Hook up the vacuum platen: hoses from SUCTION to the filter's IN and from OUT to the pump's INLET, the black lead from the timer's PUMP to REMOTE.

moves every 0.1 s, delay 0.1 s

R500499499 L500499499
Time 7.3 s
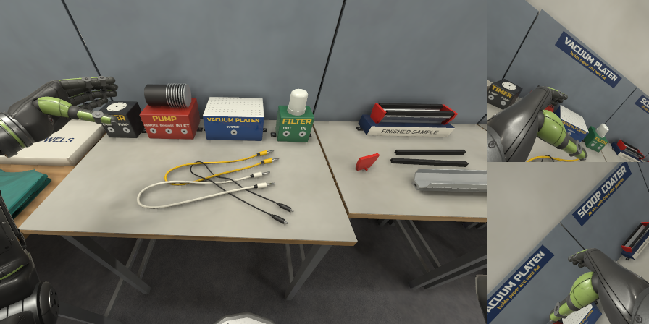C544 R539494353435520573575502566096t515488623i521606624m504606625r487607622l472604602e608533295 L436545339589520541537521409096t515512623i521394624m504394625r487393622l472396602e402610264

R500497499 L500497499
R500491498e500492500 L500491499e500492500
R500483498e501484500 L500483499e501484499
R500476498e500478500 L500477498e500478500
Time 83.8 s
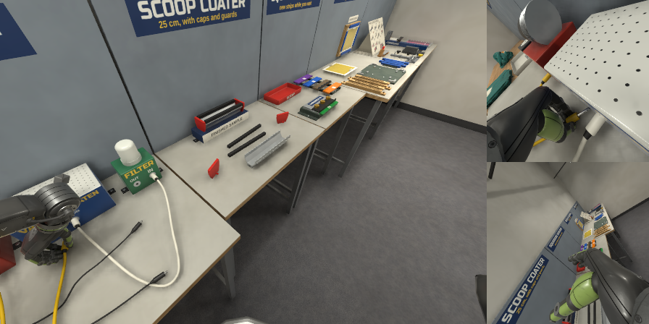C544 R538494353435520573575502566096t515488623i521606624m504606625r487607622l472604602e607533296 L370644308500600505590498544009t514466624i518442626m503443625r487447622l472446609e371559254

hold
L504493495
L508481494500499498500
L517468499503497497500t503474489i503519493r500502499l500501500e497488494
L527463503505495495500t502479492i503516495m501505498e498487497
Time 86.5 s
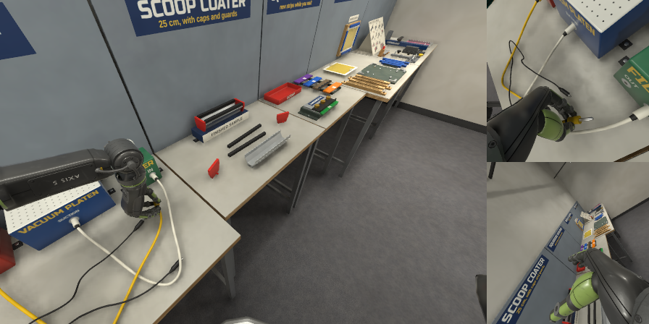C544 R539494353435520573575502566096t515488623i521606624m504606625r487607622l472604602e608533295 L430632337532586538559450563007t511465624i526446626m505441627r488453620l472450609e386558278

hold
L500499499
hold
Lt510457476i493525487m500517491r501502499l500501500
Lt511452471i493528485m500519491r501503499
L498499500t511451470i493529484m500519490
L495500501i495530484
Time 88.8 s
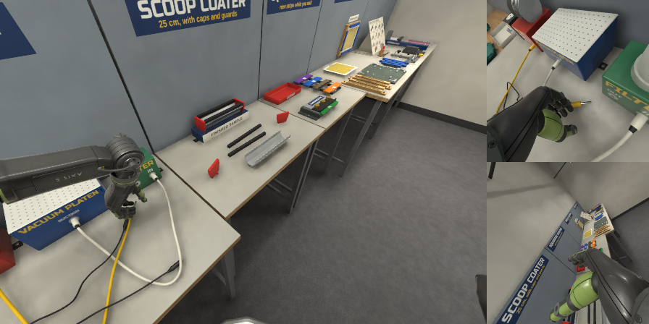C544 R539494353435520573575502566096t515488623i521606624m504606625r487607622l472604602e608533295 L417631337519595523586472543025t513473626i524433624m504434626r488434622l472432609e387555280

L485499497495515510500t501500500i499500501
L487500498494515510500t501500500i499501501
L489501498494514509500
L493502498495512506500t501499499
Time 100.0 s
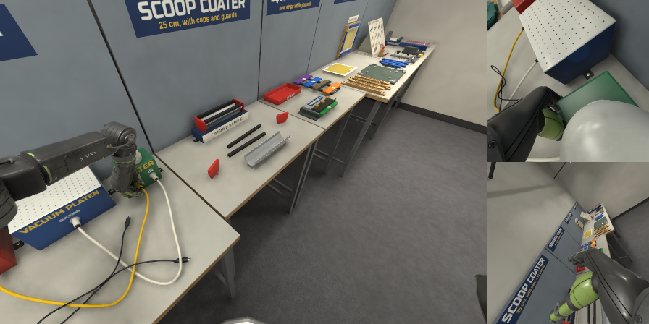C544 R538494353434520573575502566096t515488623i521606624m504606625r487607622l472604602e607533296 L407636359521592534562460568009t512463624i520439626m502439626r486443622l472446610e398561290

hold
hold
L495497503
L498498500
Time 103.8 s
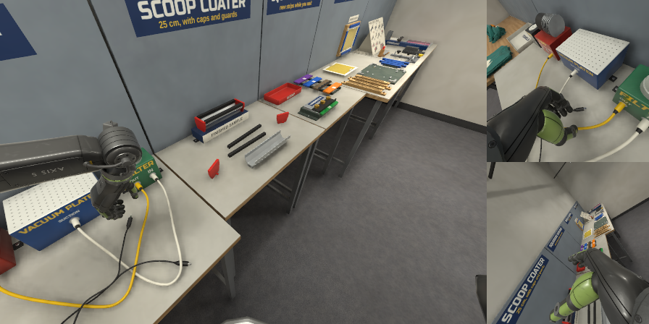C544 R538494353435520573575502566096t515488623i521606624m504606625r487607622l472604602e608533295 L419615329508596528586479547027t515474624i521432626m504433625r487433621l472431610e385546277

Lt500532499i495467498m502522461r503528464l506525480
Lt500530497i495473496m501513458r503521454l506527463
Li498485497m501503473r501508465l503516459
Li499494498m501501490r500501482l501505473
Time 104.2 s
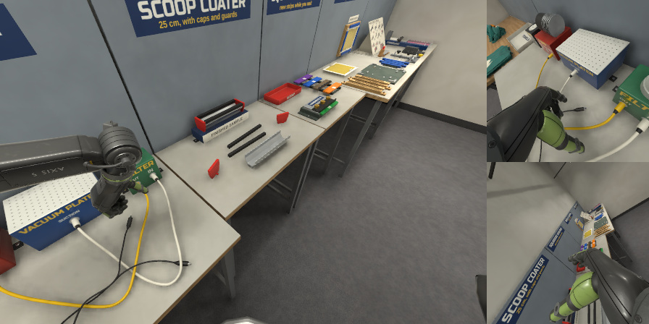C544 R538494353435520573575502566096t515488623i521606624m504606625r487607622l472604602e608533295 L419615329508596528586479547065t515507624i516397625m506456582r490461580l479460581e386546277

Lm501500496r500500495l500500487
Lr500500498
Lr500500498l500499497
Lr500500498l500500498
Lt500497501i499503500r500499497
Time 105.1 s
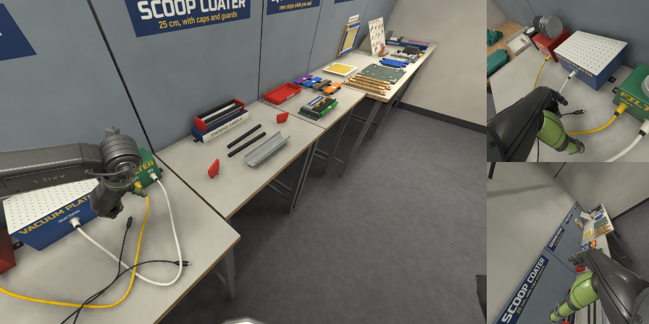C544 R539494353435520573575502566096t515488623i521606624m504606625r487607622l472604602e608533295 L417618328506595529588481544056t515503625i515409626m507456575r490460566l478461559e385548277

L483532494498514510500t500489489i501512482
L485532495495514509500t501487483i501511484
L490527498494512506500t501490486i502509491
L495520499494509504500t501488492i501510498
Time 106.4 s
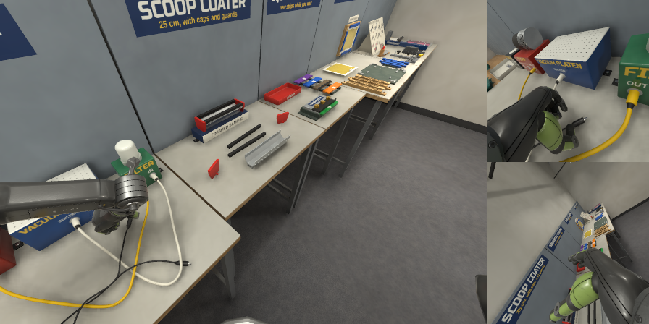C544 R538494353435520573575502566096t515488623i521606624m504606625r487607622l472604602e608533295 L408637326496598520598501518015t517475606i517433608m507456575r490460566l478461559e386555278

L500520505t501499500i500499500m499500500r500500501l501500500
L500520502r500500501
L501517500t500501501m500500501r500500501l500500501e506507506
L500513499
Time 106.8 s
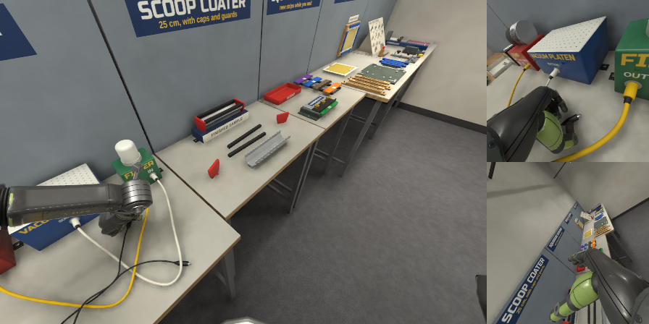C544 R539494353435520573575502566096t515488623i521606624m504606625r487607622l472604602e608533295 L408645328497598520598500518012t518472606i518434607m506456574r490460566l479461559e388559280

L500507499
L500502499500499500500
hold
Lt500501500
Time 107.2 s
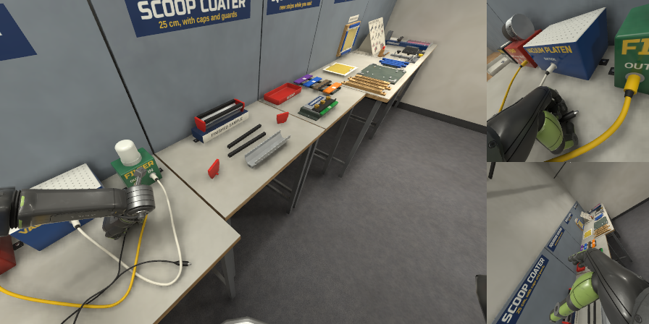C544 R538494353435520573575502566096t515488623i521606624m504606625r487607622l472604602e608533295 L408649328496598520598500518013t517473606i517433607m506456574r490460566l479461560e389561281

Lt500498500i500502500
Lt500495500i500504500
L500500499i500504500
Li501505500
Li501505500
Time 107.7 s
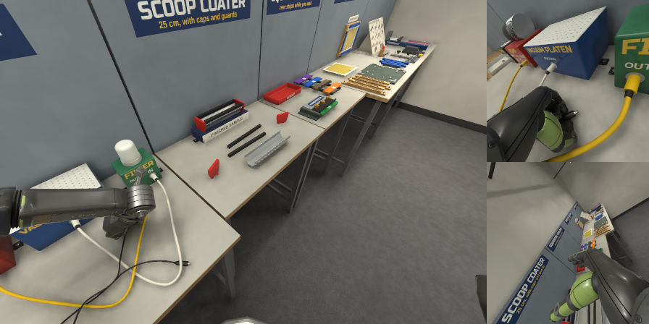C544 R539494353435520573575502566096t515488623i521606624m504606625r487607622l472604602e608533295 L409649328496598520598500519007t518469606i518437607m506456574r490460566l479461560e389561281

hold
Lt500504500i500505500
Li500505500
hold
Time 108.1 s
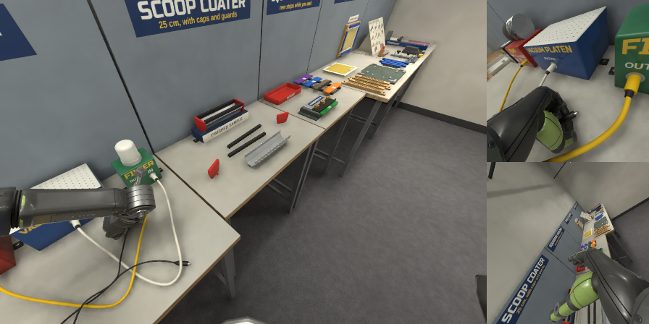C544 R539494353435520573575502566096t515488623i521606624m504606625r487607622l472604602e608533295 L408649328496598520598500519005t518469606i518442608m506456574r490460566l479461560e389561281

Li501504501
Li501504500
Lt500494498i501505497m500500499r500500499l500500499
Lt502482493i503513490m500500497r500500497l500500498
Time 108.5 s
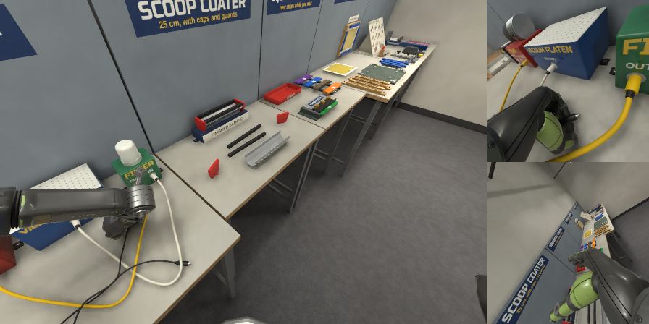C544 R538494353435520573575502566096t515488623i521606624m504606625r487607622l472604602e608533295 L408649328496598520598500519006t518472606i519447608m507456574r490460566l479461560e389561281

Lt503474486i505520483l501500497
Lt503478487i505520484m500500497r500500497
Lt502484491i504517488m500500497r500500497l501499497
Lt501489494i503514491m500500497r500500497
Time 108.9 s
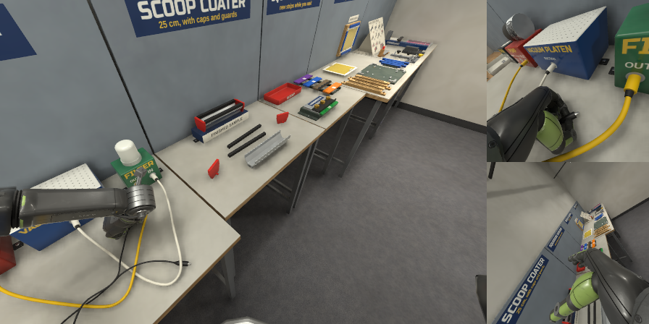C544 R539494353435520573575502566096t515488623i521606624m504606625r487607622l472604602e608533295 L409649328496598520598500519000t518466606i519446607m507456571r490460563l479461557e389561281

Lm500500497r500500497l500500498
Lt501486491i504516488m500500497r500500497l500500498
Lt501484489i504519485m500500497l500500498
Lt501481487i505521483m500500497r500499497l500499498
Lt502479485i506523481m500500497l500499498
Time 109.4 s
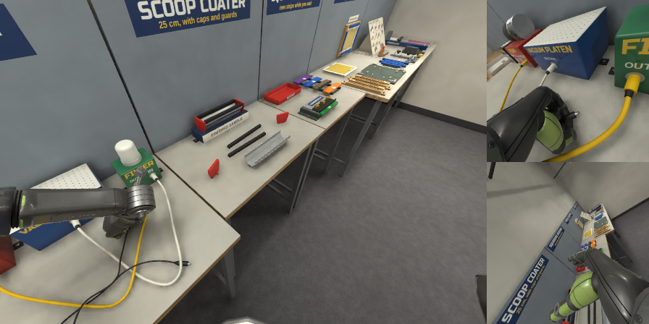C544 R538494353435520573575502566096t515488623i521606624m504606625r487607622l472604602e608533295 L409649328496598520598500519000t519466606i519445607m507456566r490460559l479460553e389561281

hold
Lm500499498r500499499l500499499
hold
hold
L499494499r499499499
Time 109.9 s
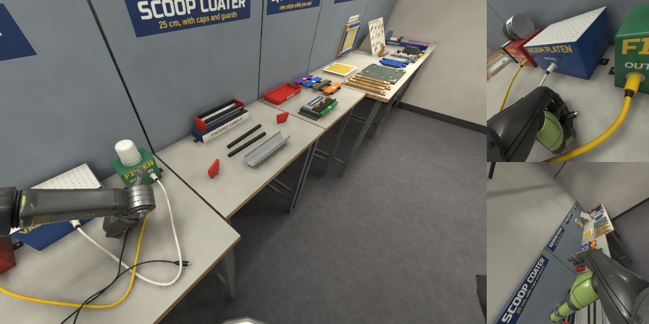C544 R538494353435520573575502566096t515488623i521606624m504606625r487607622l472604602e608533295 L409649328496598520598500519000t519465606i519445607m507455563r490458557l478459551e389561281

L499485499
L499476496503498495500t501482487i505521483r499499499
L498472490505494489500t500486490i504518487m500499499r500499499l500499499
L496475484506491486500t500490493i504515490m500499498r500499498l500499498
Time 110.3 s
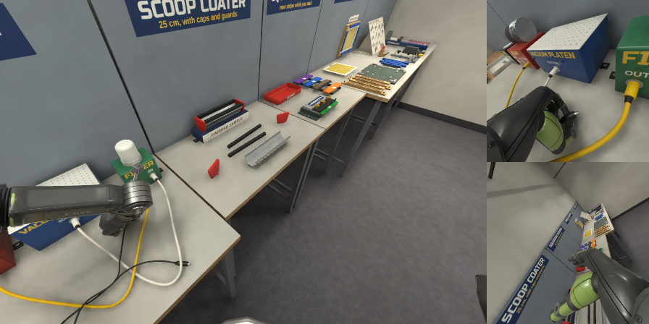C544 R538494353435520573575502566096t515488623i521606624m504606625r487607622l472604602e608533295 L408644327499598522598497520000t519465606i519445608m507455563r490458556l478458551e386558278

L495479481507491484500t499494495i502512492
L496484482506492486500i503513492m500501500r500499500l501500500
L497488484503495490500
L499492490502497494500
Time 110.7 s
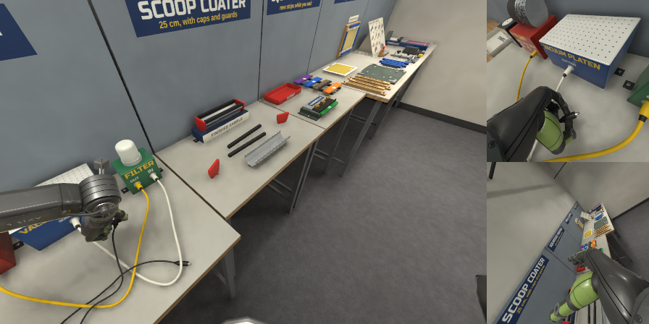C544 R539494353434520573575502567096t515488623i521606624m504606625r487607622l472604602e608533295 L408635321516594531592474531001t518466606i520445608m507454561r490457554l478457549e376554264

hold
hold
hold
hold
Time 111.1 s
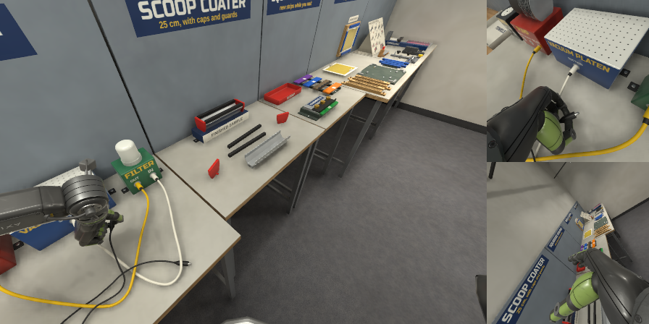C544 R538494353435520573575502566096t515488623i521606624m504606625r487607622l472604602e608533295 L407633318520592533589469533001t518466606i519445608m507455562r490456555l478457550e374554259

hold
B498503502
B492510507
B485519514
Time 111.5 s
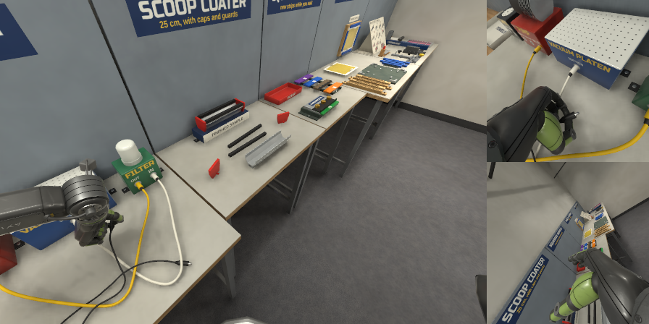C544 R538494353434520573575502566096t515488623i521606624m504606625r487607622l472604602e607533295 L407633318520592533589469533001t518466606i519445608m507455562r490456555l478457550e373554259

B478527521
B472535527
B467542532
B463546535
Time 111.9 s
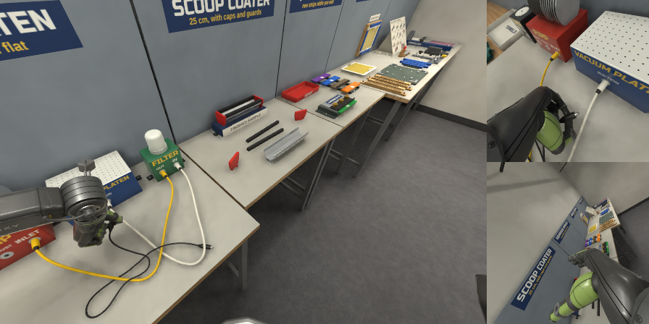C544 R538494352434520573575502567096t515488623i521606624m504606625r487607622l472604602e610533295 L407633317520592533589469533001t518466606i519445608m507455562r490456555l478457550e375554261

B460549538
B458551540
B458551540
B459549539
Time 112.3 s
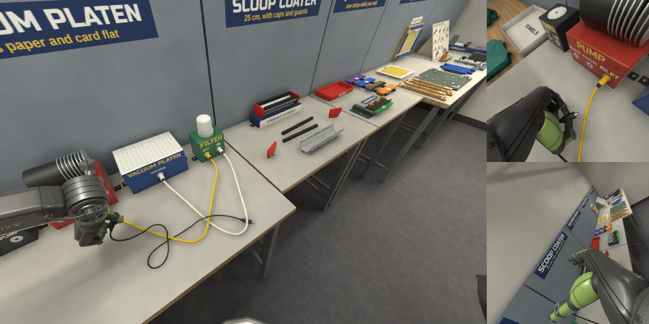C544 R539494353435520573575502566096t515488623i521606624m504606625r487607622l472604602e612533296 L408633318520592533589469533001t518466606i519445608m507455562r490456555l478457550e377554263

B461547537
B465543533
B470537528
B476530523
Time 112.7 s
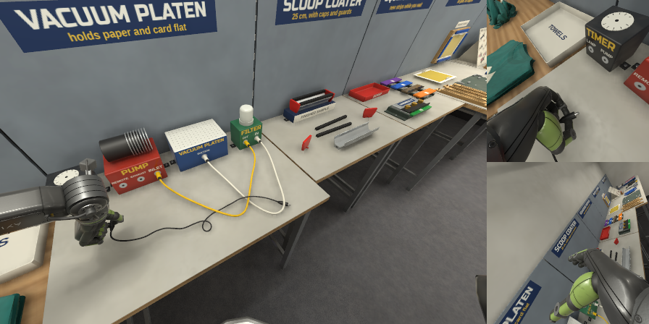C544 R539494353435520573575502566096t515488623i521606624m504606625r487607622l472604602e612533297 L408633319520592534589468533001t518466606i519445608m507455562r490456555l478457550e377554263

B483522517
B490513511
B496505504
hold
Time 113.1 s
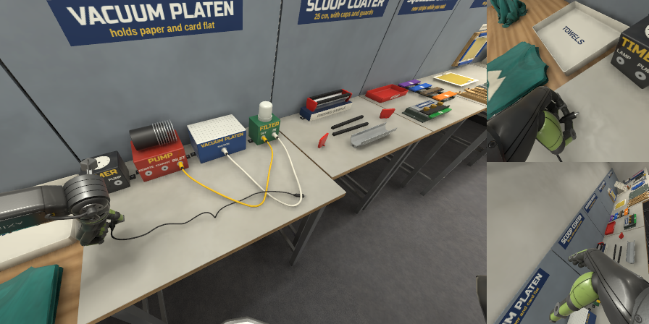C544 R539494353435520573575502566096t515488623i521606624m504606625r487607622l472604602e610534296 L408633319520592534589469533001t518466606i519445608m507455562r490456555l478457550e376554261

hold
hold
hold
L498499497500500500500
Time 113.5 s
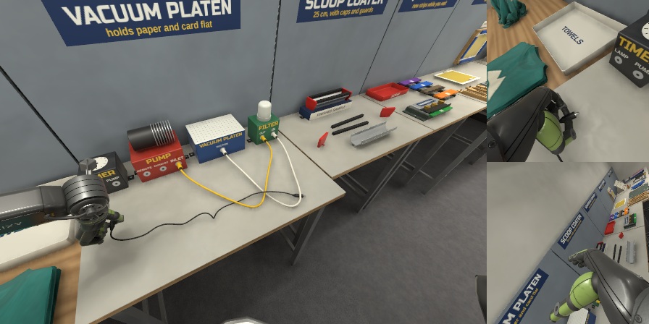C544 R538494353435520573575502566096t515488623i521606624m504606625r487607622l472604602e607533295 L407633318520592533589469533001t518466606i519445608m507455562r490456555l478457550e373554259

hold
hold
hold
hold
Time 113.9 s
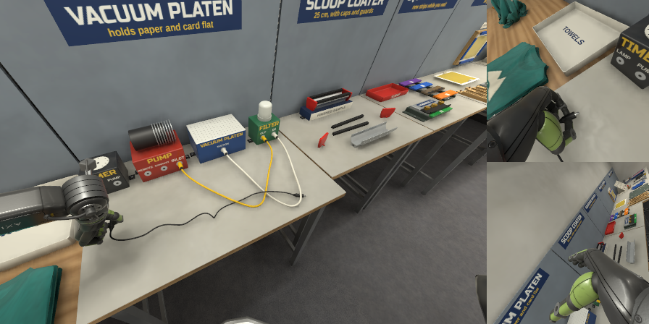C544 R538494353435520573575502566096t515488623i521606624m504606625r487607622l472604602e608533295 L407633318520592533589469533001t518466606i519445608m507455562r490456555l478457550e374554260

L498501507501499499500
L494503516501498497500
L491505525501497494500
L489507532502496492500
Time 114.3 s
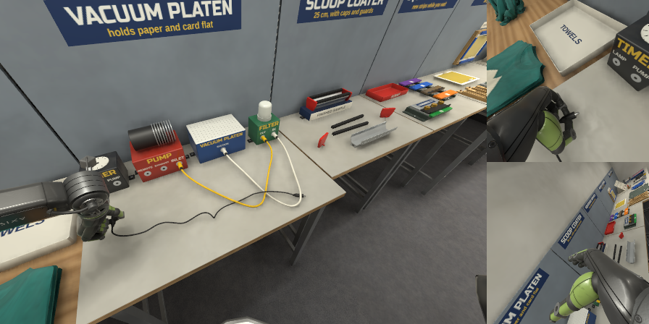C544 R538494353435520573575502566096t515488623i521606624m504606625r487607622l472604602e608533295 L406634322521592534588467534001t518466606i519445608m507455562r490456555l478457550e374554261

L487509534503496490500t501492494i503514491m500500501
L488509531503495490500t501489493i504516489l500501501
L490508523503496492500t501486491i504518487
L493505516502498495500t502484489i505520484
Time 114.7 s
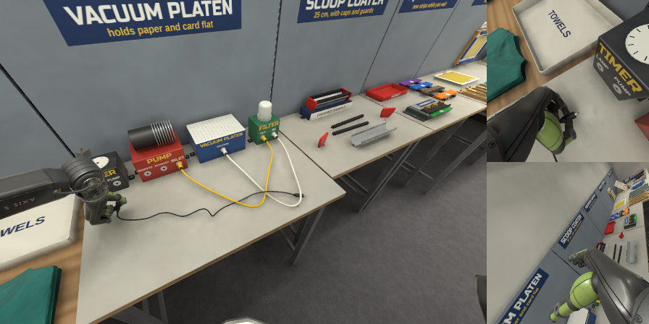C544 R539494353435520573575502566096t515488623i521606624m504606625r487607622l472604602e608533295 L401638336531587538580455538001t518466606i519445608m507455562r490456555l478458550e376557264

L496503507501499497500t502481487i505522482
Lt501485490i504519486l500500499
Lt500489493i503515489m500499498r500500499l500499499
Lt500494495i502512492m500499499
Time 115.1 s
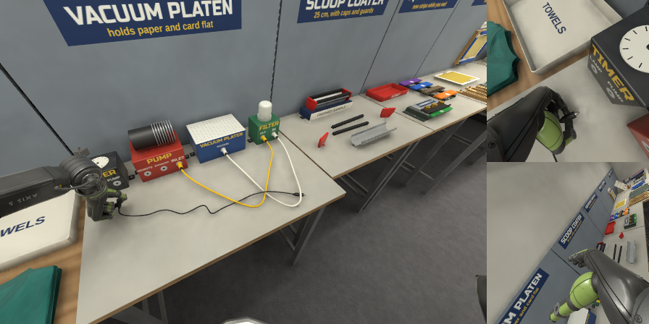C544 R538494353435520573575502566096t515488623i521606624m504606625r487607622l472604602e608533295 L400640341535585541577450539001t518465606i519445608m507455562r490456555l478458551e377558266

hold
Lm500500501
hold
hold
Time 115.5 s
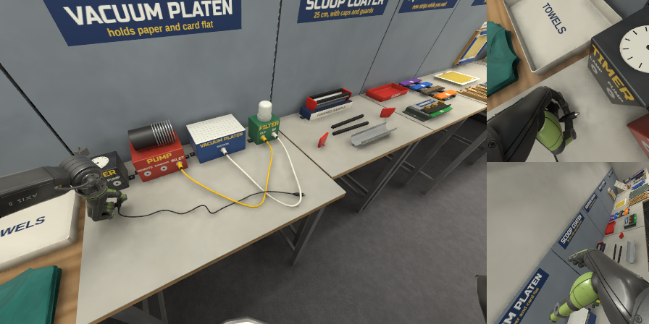C544 R539494353435520573575502566096t515488623i521606624m504606625r487607622l472604602e608533295 L399640341535585541577450539001t518466606i521445608m507454562r490456555l478457550e377558265

hold
L496499507499498500500
L490500516498496500500
L486501524498496499500
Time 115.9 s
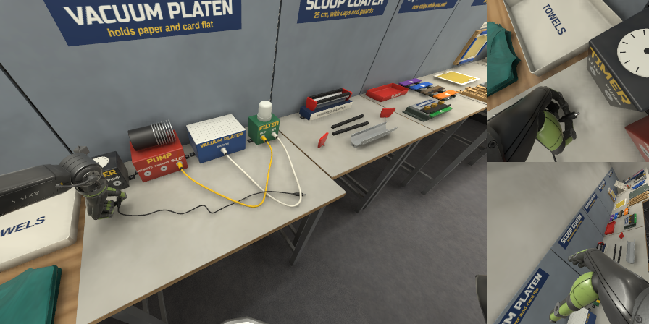C544 R539494353435520573575502566096t515488623i521606624m504606625r487607622l472604602e608533295 L399640342534585541577450540001t518466606i521445608m507454562r490456555l478457550e378558267

L484501527498496499500
L487500524
L491498518t501490494i501515491r500500501l501501501
L493498512t501491494i501514491
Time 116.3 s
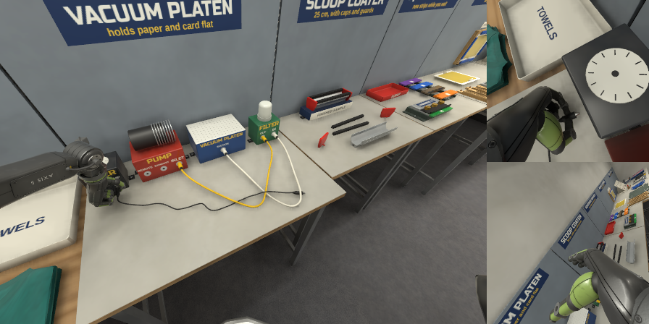C544 R538494353435520573575502566096t515488623i521606624m504606625r487607622l472604602e608533295 L392641353533586540574450546001t518466606i521445608m507454562r490456555l478457550e383560274

L495498508t501493495i501512492
L497498507
L498498506
Lt501492495i503513492m500501500
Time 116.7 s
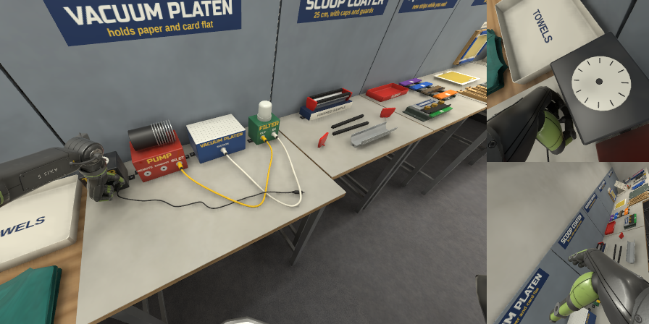C544 R539494353435520573575502566096t515488623i521606624m504606625r487607622l472604602e608533295 L390640357533586540574451546001t518466606i519444608m507454562r490457556l478458551e386561278

Lt501489493i503516490
Lt502486491i504518487
Lt503484489i505520485
Lt503482488i505522483
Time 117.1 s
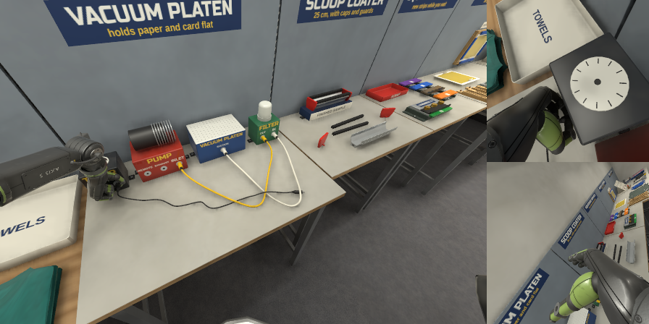C544 R538494353435520573575502566096t515488623i521606624m504606625r487607622l472604602e608533295 L390641358533586540574451546001t518465605i519445607m507455562r490457556l478458551e387561279

Lt504479486i506524481
Lt503479486
hold
L498498502
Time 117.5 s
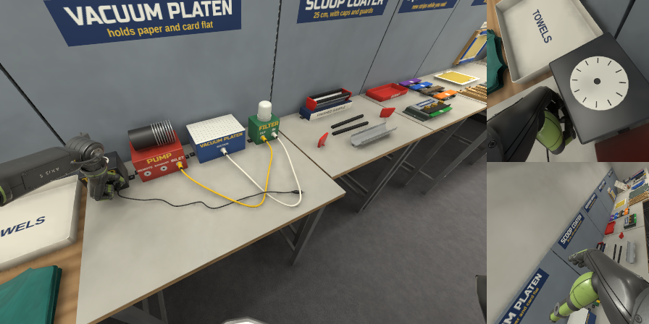C544 R538494353435520573575502566096t515488623i521606624m504606625r487607622l472604602e608533295 L390640358533586540574451546000t518465605i519445608m507455562r490457556l478458551e387561279

L498498504
L497497506
L497497507
L497497508
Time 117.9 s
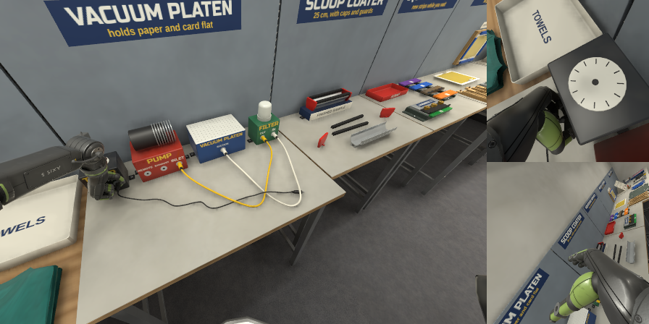C544 R538494353435520573575502566096t515488623i521606624m504606625r487607622l472604602e608533296 L389640359532586540574451546000t517465605i519444608m507455562r490457556l478458551e387562280

L497497508501500500500
L497496507
L498496507
hold
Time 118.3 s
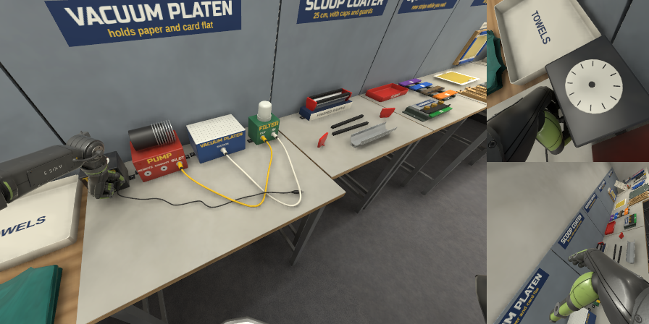C544 R538494353435520573575502566096t515488623i521606624m504606625r487607622l472604602e607533296 L389640360532586540574451546000t516464605i519444608m507455562r490457556l478458551e388562281

hold
L499497503
L500498500e498495498
L501498498
L502499496
